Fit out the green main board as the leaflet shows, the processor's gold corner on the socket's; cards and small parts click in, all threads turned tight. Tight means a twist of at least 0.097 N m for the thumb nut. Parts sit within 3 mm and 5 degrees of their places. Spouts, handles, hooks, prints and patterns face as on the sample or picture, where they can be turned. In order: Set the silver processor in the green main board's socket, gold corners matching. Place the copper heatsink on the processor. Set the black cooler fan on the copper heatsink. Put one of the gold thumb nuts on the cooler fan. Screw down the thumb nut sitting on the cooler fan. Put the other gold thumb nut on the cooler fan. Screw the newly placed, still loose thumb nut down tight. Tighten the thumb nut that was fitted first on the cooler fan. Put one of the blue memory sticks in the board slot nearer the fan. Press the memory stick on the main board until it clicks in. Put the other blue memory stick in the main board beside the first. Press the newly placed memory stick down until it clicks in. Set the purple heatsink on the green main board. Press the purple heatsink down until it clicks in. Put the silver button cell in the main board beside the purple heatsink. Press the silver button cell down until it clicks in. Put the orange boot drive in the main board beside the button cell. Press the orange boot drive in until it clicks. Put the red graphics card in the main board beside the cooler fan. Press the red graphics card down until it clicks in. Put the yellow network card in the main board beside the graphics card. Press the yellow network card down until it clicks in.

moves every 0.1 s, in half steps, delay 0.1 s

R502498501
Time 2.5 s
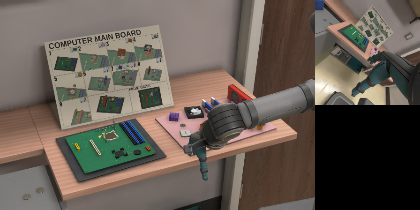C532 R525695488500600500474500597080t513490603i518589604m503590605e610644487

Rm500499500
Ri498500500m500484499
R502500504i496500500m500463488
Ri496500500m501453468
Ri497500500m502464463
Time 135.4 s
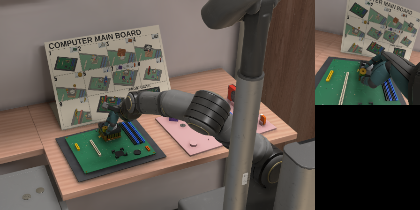C532 R461729576450587499499500600020t510518602i515564607m505536560e529660491

Rt501500501i499498499
hold
Rt500504501i499498499
hold
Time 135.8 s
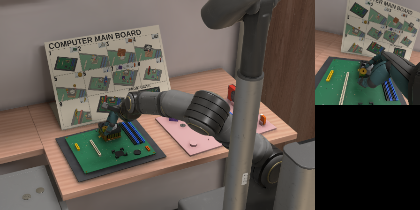C532 R461729576451587499499500600023t512514604i513563606m505536563e529660491

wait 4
R503500502
hold
hold
hold
R499500502500486500500
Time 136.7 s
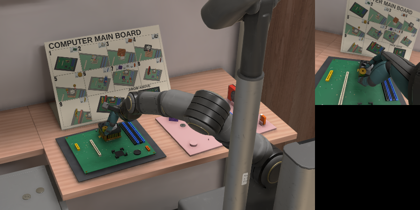C532 R462729576451587499499500600020t512516604i513562605m505536563e529660491

R496502502499472502500
R495502504499458502500
R498500503499452502500
R496500502500450500500
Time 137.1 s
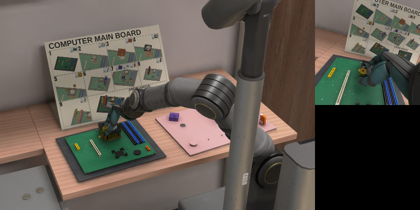C532 R461729577451587492484500599020t512516604i513561605m505536563e533654499

R494498501500450500500i499502501
R494496501500450500500
R495496504499450502500
R496498505499450502500i500502501
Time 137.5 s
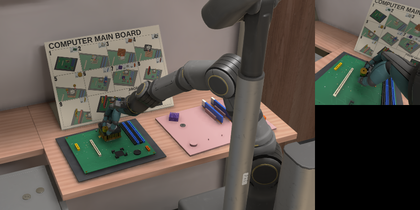C532 R461729576455587479458500591020t512516605i512562605m505536563e542649515

R498498506499450502500
R499498504499450502500
R498498503499452502500i500499500
R498498503499452502500
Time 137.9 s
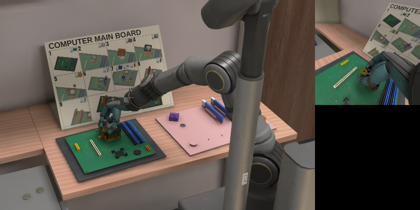C532 R460729576463587467434500576021t512516605i512564606m506536563e542650522

R498498503499452502500i500499499
R498498503500452500500
R499500504500452500500
R499500504500452500500
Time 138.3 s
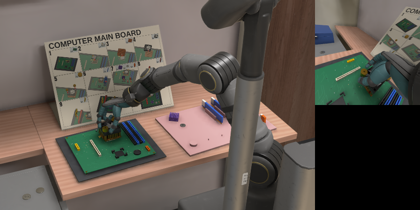C532 R460729576473587458417500555020t512516604i513562605m505536563e539653528

R500500503499452502500
R499500502499452502500
R499500502499452502500
R498500503500452500500
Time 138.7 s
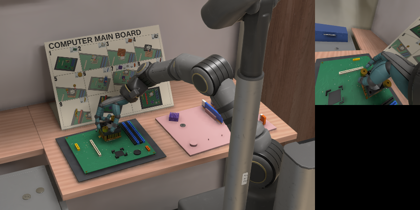C532 R460729577485587452405500531020t512516604i513562605m505536563e535658534

R498498503500452500500
R496498502500452500500
R497498500500456500500
R500500500500468500500
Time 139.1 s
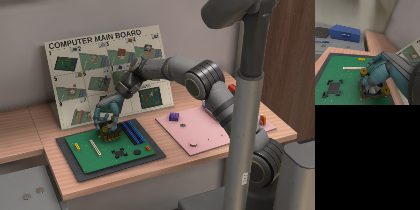C532 R460729577498587450400500504020t512516604i513562605m505536563e532666541

hold
hold
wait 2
R499498502t500505500i500496500
hold
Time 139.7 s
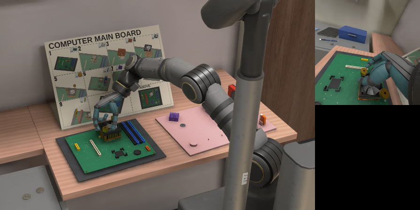C532 R460729577504587451400500493020t512516604i513562605m505536563e530670544

Rt500505500i500496500
R500500500t500504500i500496500
Rt500504500i500496500
Rt500504500i500496500
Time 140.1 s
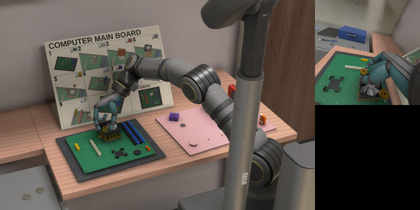C532 R460729577504587451400500493013t513522605i513558605m506536563e530671544

Rt500504500i500496500
Rt500499500i500496500
R502498501499502502500i500495500
R503498500499516502500i501495500e502482484
